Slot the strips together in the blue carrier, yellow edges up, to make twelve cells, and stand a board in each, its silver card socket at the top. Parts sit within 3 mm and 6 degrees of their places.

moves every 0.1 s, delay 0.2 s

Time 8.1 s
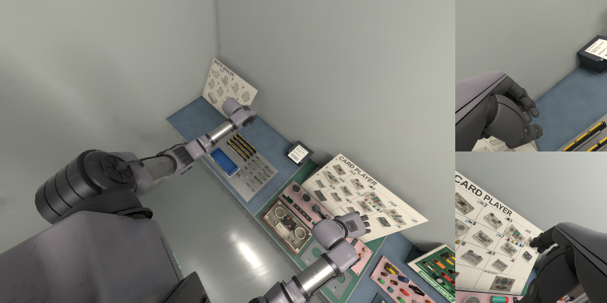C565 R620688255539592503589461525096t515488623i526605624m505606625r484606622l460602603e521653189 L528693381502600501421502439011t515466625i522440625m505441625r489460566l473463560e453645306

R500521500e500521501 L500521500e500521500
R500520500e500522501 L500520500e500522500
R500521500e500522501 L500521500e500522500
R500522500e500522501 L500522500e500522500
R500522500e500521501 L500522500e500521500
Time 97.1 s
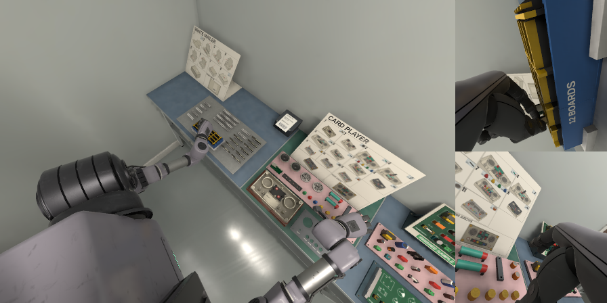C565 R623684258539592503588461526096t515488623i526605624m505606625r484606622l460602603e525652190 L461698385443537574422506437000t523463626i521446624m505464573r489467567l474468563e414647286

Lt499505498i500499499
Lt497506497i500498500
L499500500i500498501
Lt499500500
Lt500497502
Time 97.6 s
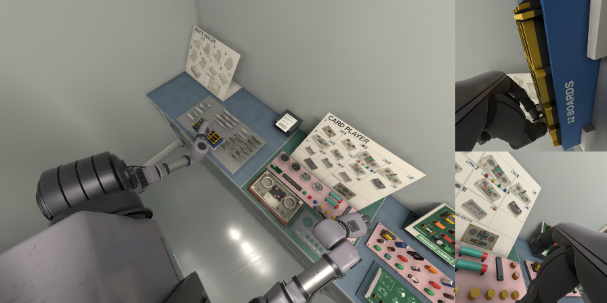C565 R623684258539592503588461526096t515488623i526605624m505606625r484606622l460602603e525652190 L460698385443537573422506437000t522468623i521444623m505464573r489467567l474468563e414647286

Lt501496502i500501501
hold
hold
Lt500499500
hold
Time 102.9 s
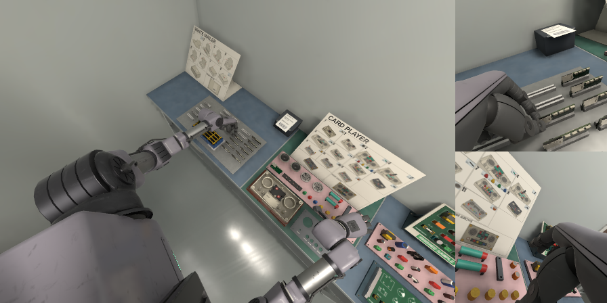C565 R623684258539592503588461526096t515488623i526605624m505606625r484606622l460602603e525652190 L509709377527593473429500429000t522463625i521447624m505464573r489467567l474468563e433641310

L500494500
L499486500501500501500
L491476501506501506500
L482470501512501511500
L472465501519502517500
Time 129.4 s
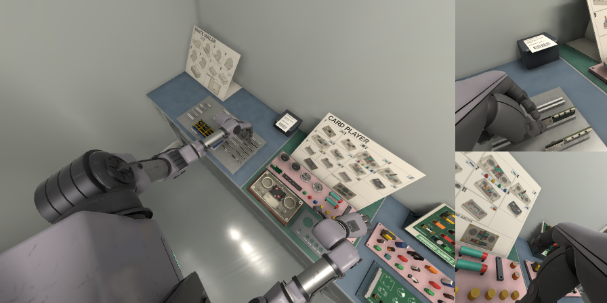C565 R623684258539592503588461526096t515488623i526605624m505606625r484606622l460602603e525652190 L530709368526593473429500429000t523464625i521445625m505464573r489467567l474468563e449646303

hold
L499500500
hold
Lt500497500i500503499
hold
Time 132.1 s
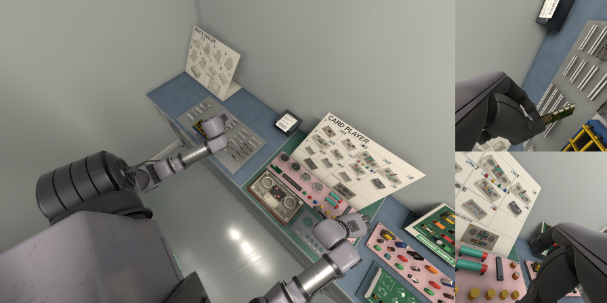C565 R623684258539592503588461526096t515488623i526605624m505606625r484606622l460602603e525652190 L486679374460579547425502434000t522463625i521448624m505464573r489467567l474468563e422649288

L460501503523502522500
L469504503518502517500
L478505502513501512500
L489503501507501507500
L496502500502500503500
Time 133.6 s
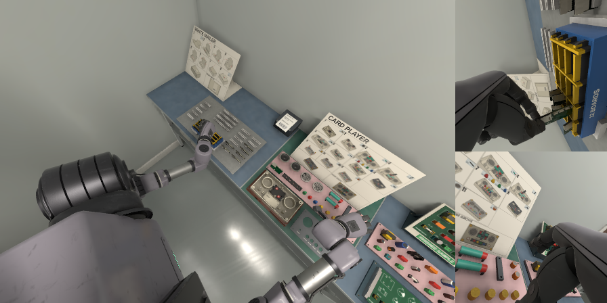C565 R623684258539592503588461526096t515488623i526605624m505606625r484606622l460602603e525652190 L465690375440537571425503434000t522463625i521448624m505464573r489467567l474468563e414648279

L500514500
L500507500
L500503500
L500502500
L500502500
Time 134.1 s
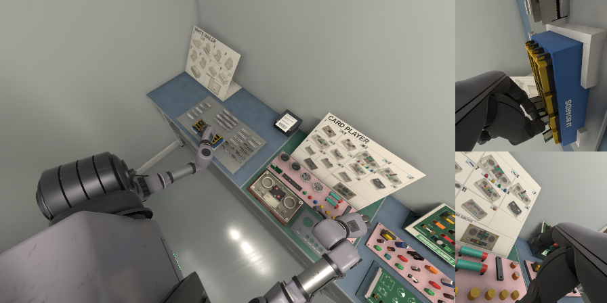C565 R623684258539592503588461526096t515488623i526605624m505606625r484606622l460602603e525652190 L465697375440537571425503434000t522463625i521448624m505464573r489467567l474468563e417650278

L499502500500500499500
L499502499501500498500
L498502498502500497500
hold
hold
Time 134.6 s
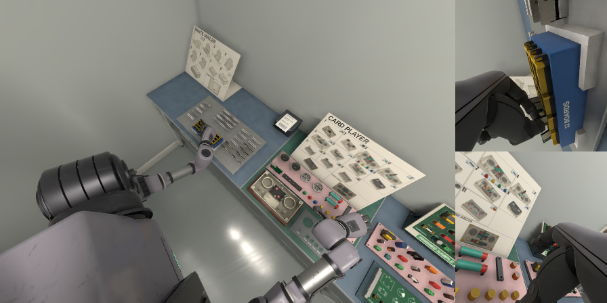C565 R623684258539592503588461526096t515488623i526605624m505606625r484606622l460602603e525652190 L465698375441538571425506434000t521463625i521448624m505464573r489467567l474468563e417649278

hold
Lt502502501i500497500
Lt504504501i501494501
Lt505505501i501492501
Lt504503500i501493500
Lt499499500i500499500
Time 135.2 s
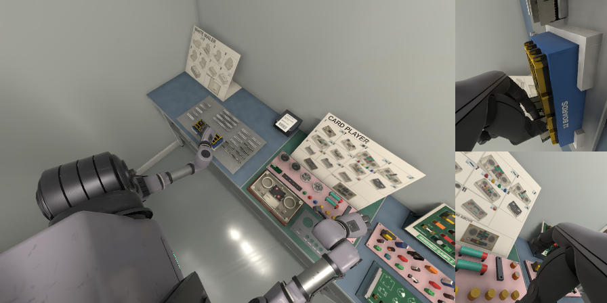C565 R623684258539592503588461526096t515488623i526605624m505606625r484606622l460602603e525652190 L465698375441538571425507434000t524466625i521443625m505464573r489467567l474468563e416649278

Li500502500
Li500503501
Lt498498499
hold
Li500501500
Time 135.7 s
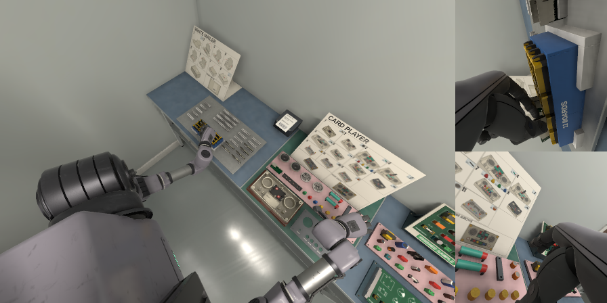C565 R623684258539592503588461526096t515488623i526605624m505606625r484606622l460602603e525652190 L465698375441538571425507434000t523465625i521442625m505464573r489467567l474468563e416649278

hold
hold
L499499500
L499497500
L499494500
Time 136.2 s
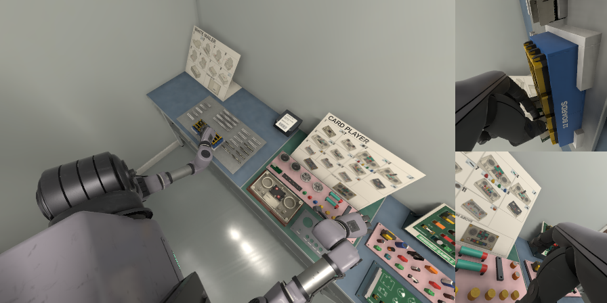C565 R623684258539592503588461526096t515488623i526605624m505606625r484606622l460602603e525652190 L465698375441538571425507434000t522464624i521443625m505464573r489467567l474468563e416649278

L499492499
L499487499
L501484499499500499500
L508484498494500494500
L515488496487500489500
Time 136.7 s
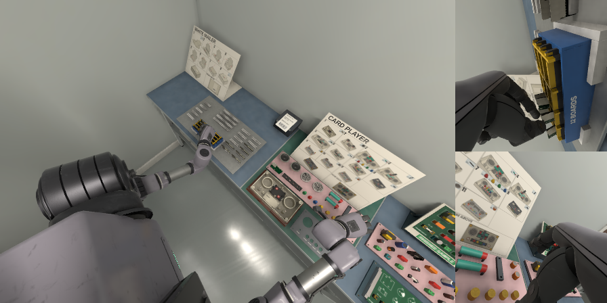C565 R623684258539592503588461526096t515488623i526605624m505606625r484606622l460602603e525652190 L464693374441539571425507434000t522464624i521443625m505464573r489467567l474468563e414648278

L523493494480499484500
L528497494475499479500
L532501493472500476500
L534505493470500475500
L534509492469500475500
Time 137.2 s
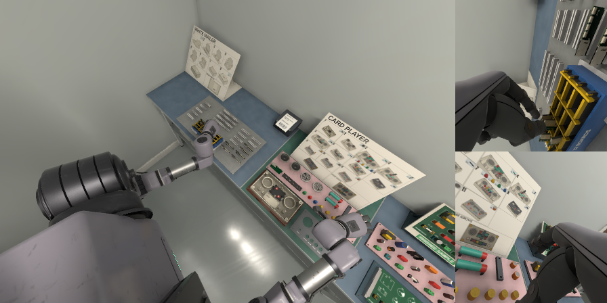C565 R623684258539592503588461526096t515488623i526605624m505606625r484606622l460602603e525652190 L477691371459576550427506432000t522464624i521443625m505464573r489467567l474468563e414648282

L533512493470500475500
L529516494473499477500
L524518495476499480500
L518520496483499486500
L511520498489500491500
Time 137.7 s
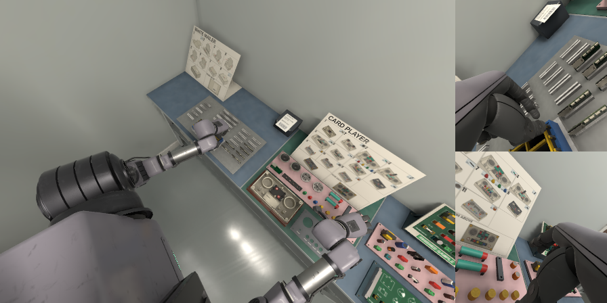C565 R623684258539592503588461526096t515488623i526605624m505606625r484606622l460602603e525652190 L494699366497600505429501430000t522464624i521443625m505464573r489467567l474468563e416644295

L506521499494500495500
L501519500
L500514500
L500509500
hold
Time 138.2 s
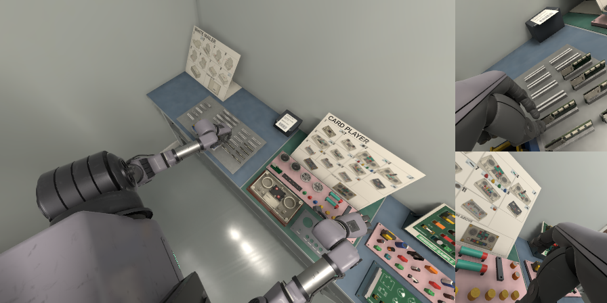C565 R623684258539592503588461526096t515488623i526605624m505606625r484606622l460602603e525652190 L498708365505600495429500429000t522464624i521443625m505464573r489467567l474468563e420646295

hold
hold
Lt500498501i500505499
hold
Lt500498500
Lt500497499i500503498
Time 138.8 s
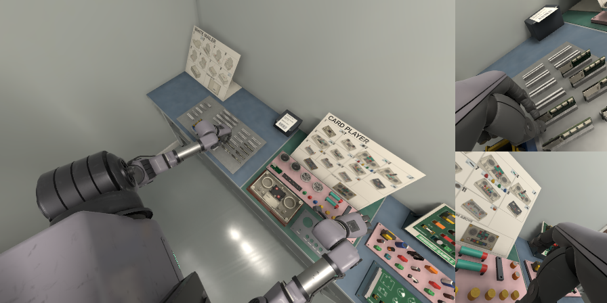C565 R623684258539592503588461526096t515488623i526605624m505606625r484606622l460602603e525652190 L498709365505600495429500429000t522464625i521446625m505464573r489467567l474468563e420646295

Lt501495498i500504498
Lt501494498i500506497
Lt501493497i499507497
Lt501492498i499508497
Li499508497
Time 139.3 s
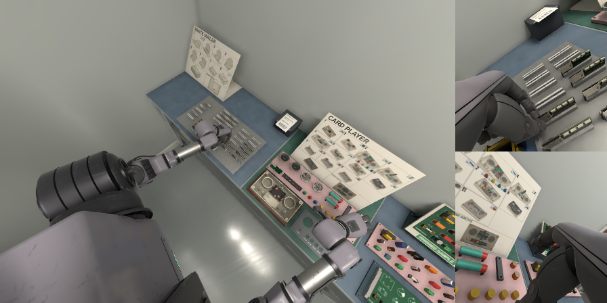C565 R623684258539592503588461526096t515488623i526605624m505606625r484606622l460602603e525652190 L498709365505600495429500429000t523463625i521447624m505464573r489467567l474468563e420646295

hold
hold
hold
L500494500
L500486500501500501500
L500475500506500505500
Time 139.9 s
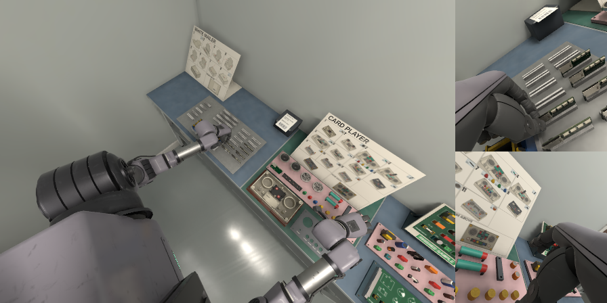C565 R623684258539592503588461526096t515488623i526605624m505606625r484606622l460602603e525652190 L498708365505600495429500429000t523463625i521447624m505464573r489467567l474468563e420646295

L499468500512501511500
L496464500519502517500
L492464502523502521500
L489466503527501525500
L487470505530501527500
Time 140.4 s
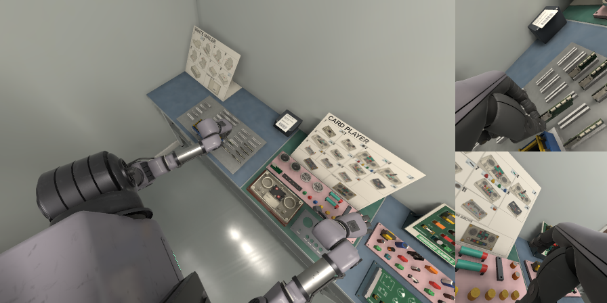C565 R623684258539592503588461526096t515488623i526605624m505606625r484606622l460602603e525652190 L495692366484597519428501431000t523463625i521448624m505464573r489467567l474468563e421648290

L486476505531502529500
L484483506531502529500
L484489506531502529500
L485495506530502528500
L488500505526502525500
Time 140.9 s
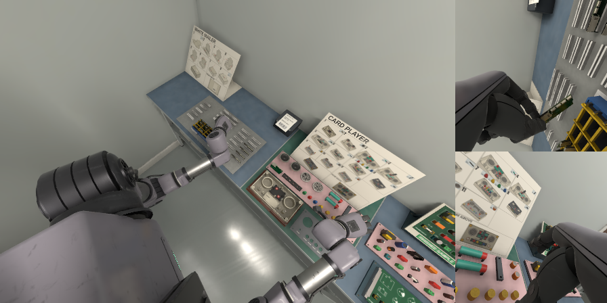C565 R623684258539592503588461526096t515488623i526605624m505606625r484606622l460602603e525652190 L486679371446556562425502434000t523463625i521448624m505464573r489467567l474468563e430653276

L489504505523502522500
L492505505518502517500
L494504504512502512500
L497502502507501507500
hold
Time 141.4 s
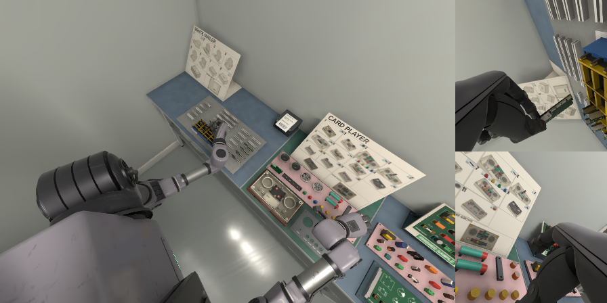C565 R623684258539592503588461526096t515488623i526605624m505606625r484606622l460602603e525652190 L480678374436510576423499436000t523463625i521448624m505464573r489467567l474468563e429653276

L500501500
hold
L500500500499500500500
L500503500498497503500
L501507501497494505500
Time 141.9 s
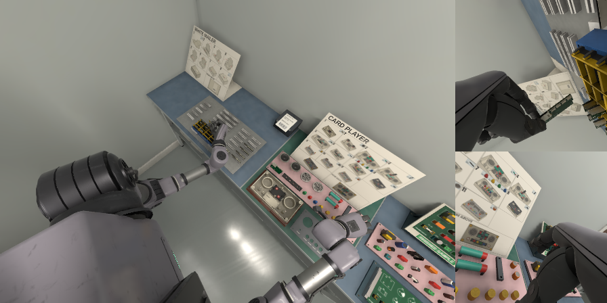C565 R623684258539592503588461526096t515488623i526605624m505606625r484606622l460602603e525652190 L480678374436507577423498436000t523463625i521448624m505464573r489467567l474468563e429653276

L502515501498495504500
L502523501499499502500
L500530500499500501500
L500532500
L501528500
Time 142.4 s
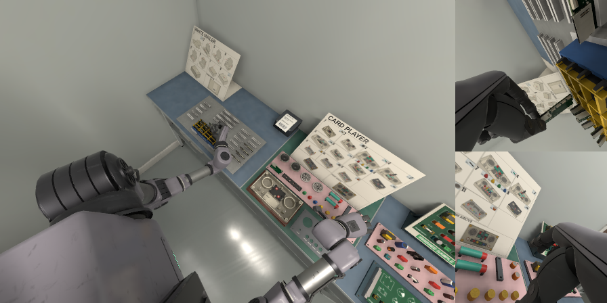C565 R623684258539592503588461526096t515488623i526605624m505606625r484606622l460602603e525652190 L480687374432505573427492432000t523463625i521448624m505464573r489467567l474468563e436654277

L500521500
L499514500
L499508500
L500503500
L500502500
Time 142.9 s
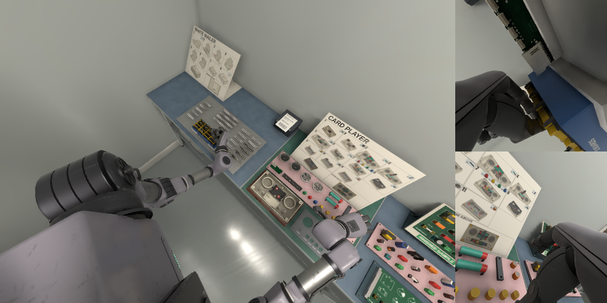C565 R623684258539592503588461526096t515488623i526605624m505606625r484606622l460602603e525652190 L480697374432505573427492432000t523463625i521448624m505464573r489467567l474468563e440654279

L500502500
L500503500
L501502501499500502500
L502502501498500503500
hold
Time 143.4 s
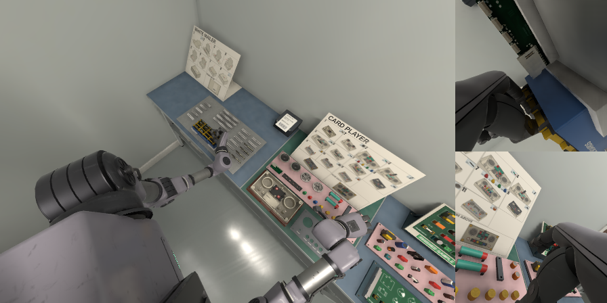C565 R623684258539592503588461526096t515488623i526605624m505606625r484606622l460602603e525652190 L481698374432505573427491432000t523463625i521448624m505464573r489467567l474468563e440654279

hold
hold
Lt500504500i501494500
Lt500506500i501492501
Lt500508499i501492500
Lt500504500i501493500
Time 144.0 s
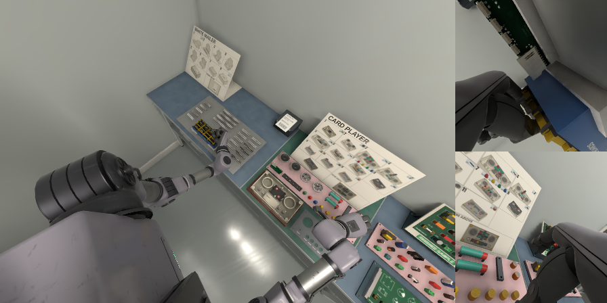C565 R623684258539592503588461526096t515488623i526605624m505606625r484606622l460602603e525652190 L481698374432505573427489432000t522464625i521446624m505464573r489467567l474468563e441654279

Lt500499500i500499500
Lt500496500i500501501
Lt500495500
hold
hold
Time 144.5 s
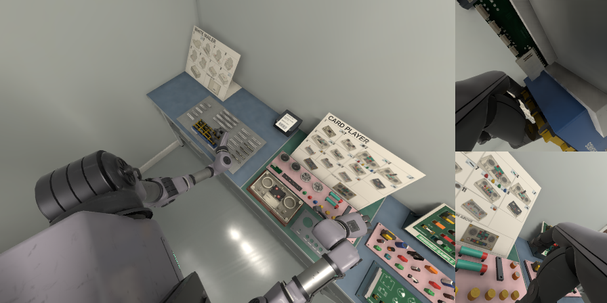C565 R623684258539592503588461526096t515488623i526605624m505606625r484606622l460602603e525652190 L481699374432505573427489432000t522467625i522440625m505464573r489467567l474468563e441654279

hold
hold
L500498500
L500497500
L500495500
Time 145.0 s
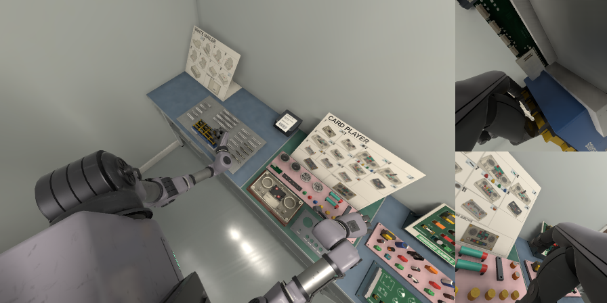C565 R623684258539592503588461526096t515488623i526605624m505606625r484606622l460602603e525652190 L481698374432505573427489432000t522465625i522440625m505464573r489467567l474468563e441654279

L500492501
L500487501
L501483500499500499500
L506483498495500495500
L511485497491499491500
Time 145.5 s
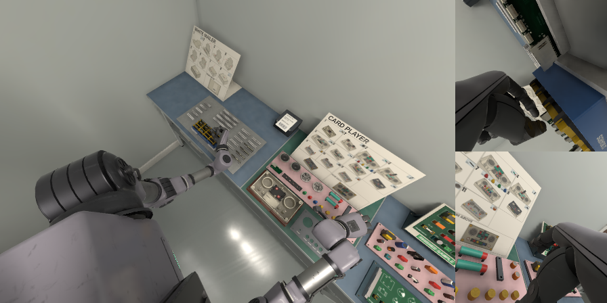C565 R623684258539592503588461526096t515488623i526605624m505606625r484606622l460602603e525652190 L481693374432505573427489432000t522465625i522440625m505464573r489467567l474468563e438654278

L516488496486498486500
L520489495482498481500
L524492494478498477500
L527494493475498474500
L529497493473497472500
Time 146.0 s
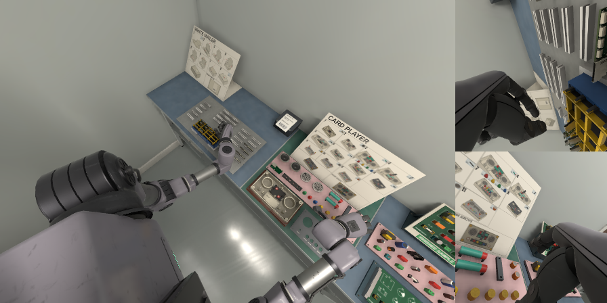C565 R623684258539592503588461526096t515488623i526605624m505606625r484606622l460602603e525652190 L489688372436542565426491433000t522465625i522440625m505464573r489467567l474468563e440655275

L529500493472497471500
L530503494471497470500
L529506493470498471500
L528508494471497471500
L527510494472497471500
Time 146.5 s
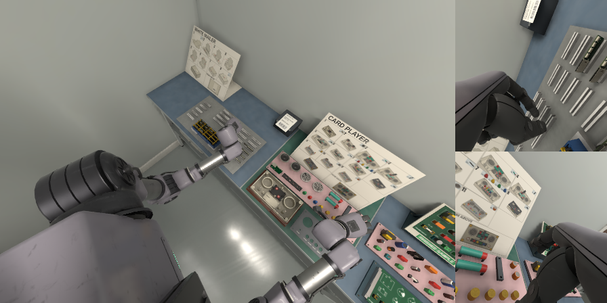C565 R623684258539592503588461526096t515488623i526605624m505606625r484606622l460602603e525652190 L506691367470591528426496433000t522465625i522440625m505464573r489467567l474468563e442653285

L524513495474497474500
L521515495476498476500
L518517496479498478500
L514518497483498482500
L510520498488498488500
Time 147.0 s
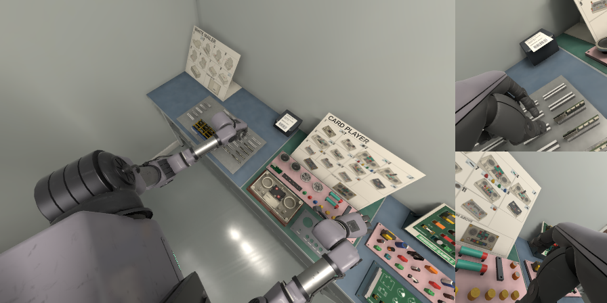C565 R623684258539592503588461526096t515488623i526605624m505606625r484606622l460602603e525652190 L520697363514598485428499431000t522464625i522440625m505464573r489467567l474468563e437648297

L507520499493498492500
L503520499497499496500
L500520499
L500515500
L501509501
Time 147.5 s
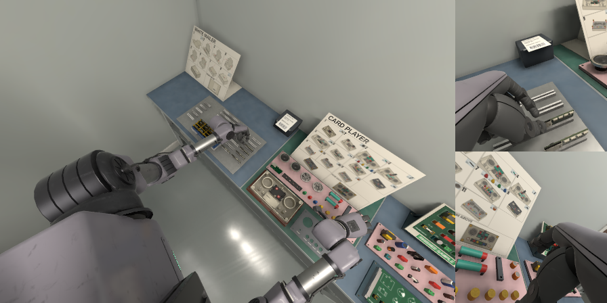C565 R623684258539592503588461526096t515488623i526605624m505606625r484606622l460602603e525652190 L524707362527593473429500430000t522464625i522440625m505464573r489467567l474468563e439648299

L501503501500500500500
L500501500
hold
hold
hold
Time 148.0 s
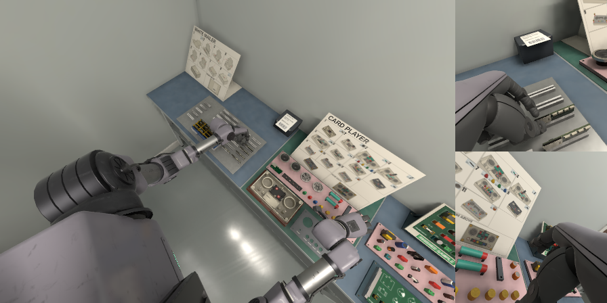C565 R623684258539592503588461526096t515488623i526605624m505606625r484606622l460602603e525652190 L524709362527593473429500430000t522464625i522440625m505464573r489467567l474468563e440648299

Lt500497500i500505500
Li499508499
hold
hold
Lt500498499i500505498
Lt500496498i499506497
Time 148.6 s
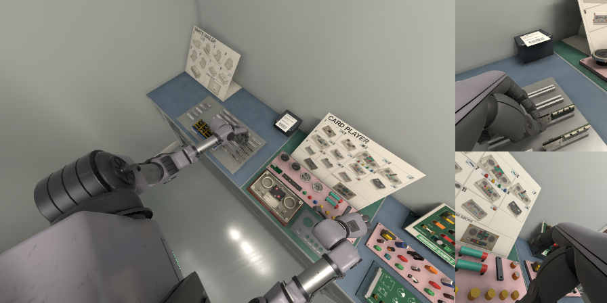C565 R623684258539592503588461526096t515488623i526605624m505606625r484606622l460602603e525652190 L524709362527593473429500430000t522463625i521446625m505464573r489467567l474468563e440648299

Lt500494498i499508497
Lt500493498i499508497
Lt501491497
Lt501489497
hold
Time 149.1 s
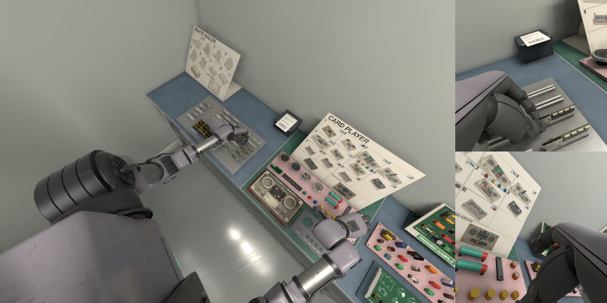C565 R623684258539592503588461526096t515488623i526605624m505606625r484606622l460602603e525652190 L524709362527593473429500430000t522464625i521448624m505464573r489467567l474468563e440648299

hold
L500493500
L499485501501500501500
L491476501506500506500
L481470501512501511500
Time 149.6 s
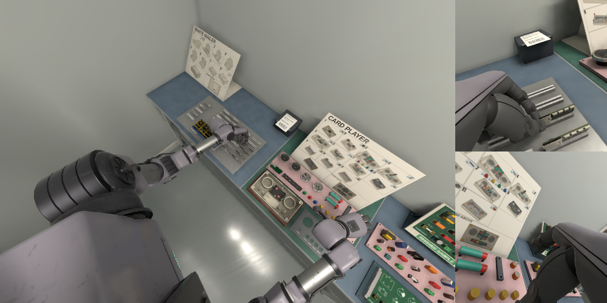C565 R623684258539592503588461526096t515488623i526605624m505606625r484606622l460602603e525652190 L524708362527593473429500430000t522462625i521448624m505464573r489467567l474468563e439648299

L471467500518502517500
L465465501522502521500
L462466501526502524500
L459469502529502526500
L458475502530502528500
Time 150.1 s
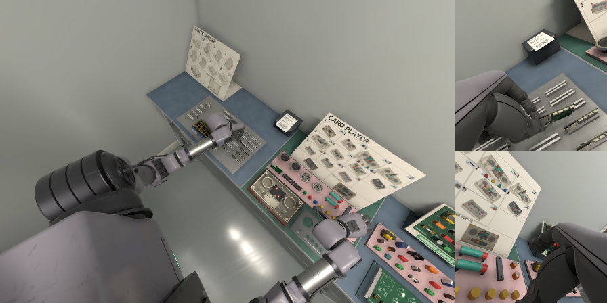C565 R623684258539592503588461526096t515488623i526605624m505606625r484606622l460602603e525652190 L510691363500600501427501431000t522462625i521448624m505464573r489467567l474468563e430649293

L459480503530502529500
L461485505531502529500
L464490506529502527500
L469496506527502525500
L474501507524502523500
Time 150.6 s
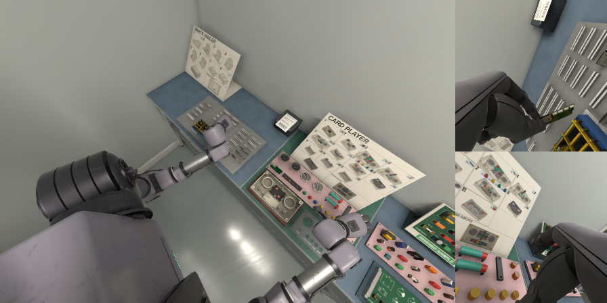C565 R623684258539592503588461526096t515488623i526605624m505606625r484606622l460602603e525652190 L488679367457575550425501434000t522462625i521448624m505464573r489467567l474468563e426652278

L482504506518502518500
L488505506513501513500
L494503504
hold
L500500500500501500500
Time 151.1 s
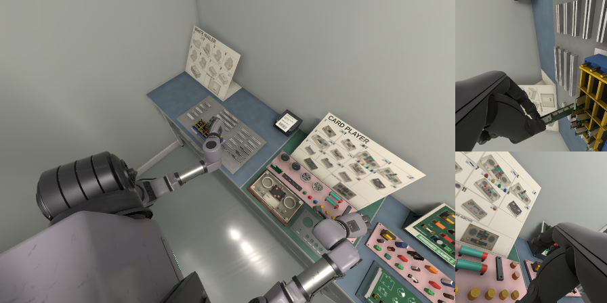C565 R623684258539592503588461526096t515488623i526605624m505606625r484606622l460602603e525652190 L477678371440538571423498436000t522462625i521448624m505464573r489467567l474468563e422652275

hold
hold
L499505500501494500500
L500511500501489500500
L501514499500491500500
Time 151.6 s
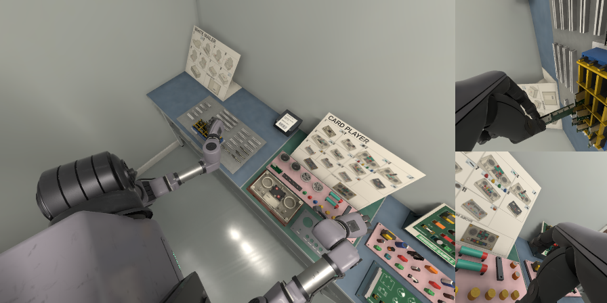C565 R623684258539592503588461526096t515488623i526605624m505606625r484606622l460602603e525652190 L477678371440537571423498436000t522462625i521448624m505464573r489467567l474468563e423652275

L502513500500496500500
L502510503
L505505506
L507502507
L506501506
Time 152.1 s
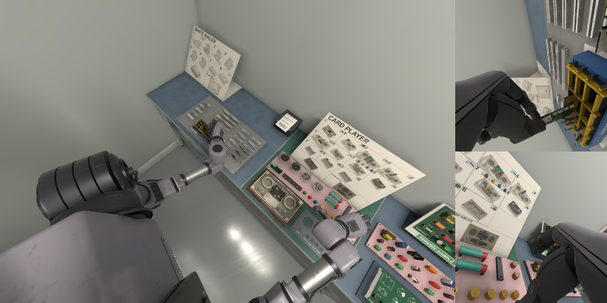C565 R623684258539592503588461526096t515488623i526605624m505606625r484606622l460602603e525652190 L477684371433537565430499428000t522462625i521448624m505464573r489467567l474468563e430653275

L505500505
L504500504
hold
hold
hold
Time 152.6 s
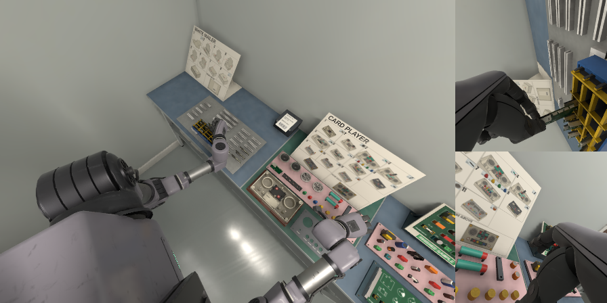C565 R623684258539592503588461526096t515488623i526605624m505606625r484606622l460602603e525652190 L480684374433537565430499428000t522462625i521448624m505464573r489467567l474468563e432654277

L499500499
L497498496
L494496493
L492491493
L493487494500501500500
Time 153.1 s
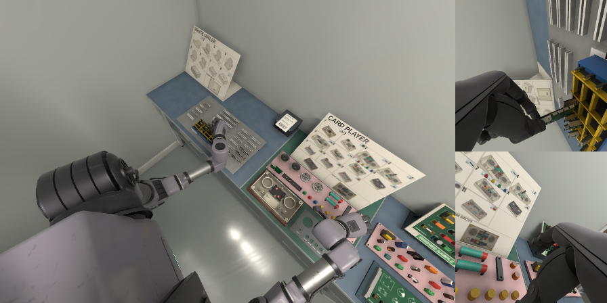C565 R623684258539592503588461526096t515488623i526605624m505606625r484606622l460602603e525652190 L479683373433537565430499428000t522462625i521448624m505464573r489467567l474468563e431654276

L495486496500505500500
L496490496500508500500
L497494497
hold
L501499500500501500500
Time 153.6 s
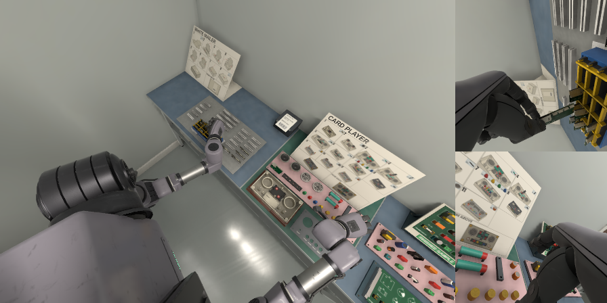C565 R623685258539592503588462526096t515488623i526605624m505606625r484606622l460602603e525652190 L476678370439537570425499434000t522462625i521448624m505464573r489467567l474468563e423652274

hold
hold
L500504500501500499500
L500508501501500498500
L499517500501500498500
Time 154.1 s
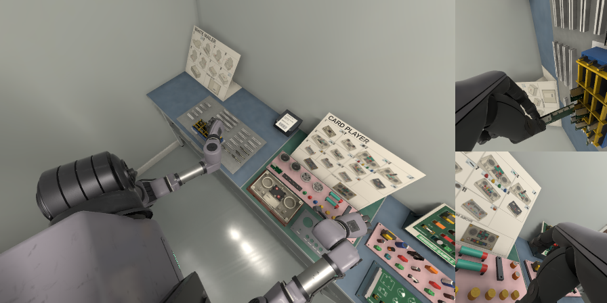C565 R623684258539592503588461526096t515488623i526605624m505606625r484606622l460602603e525652190 L476678371439537570424500435000t522462625i521448624m505464573r489467567l474468563e423652274

L499524500502500498500
L500530499
L500532500
L500528500
L500521500
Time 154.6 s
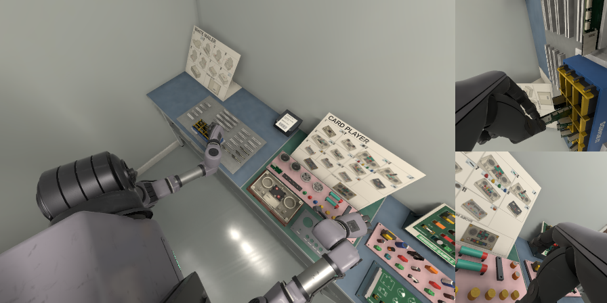C565 R623684258539592503588461526096t515488623i526605624m505606625r484606622l460602603e525652190 L476691370440537571424503435000t522462625i521448624m505464573r489467567l474468563e424652274

L500513500
L500508500
L500504500
L500502500
L500502500
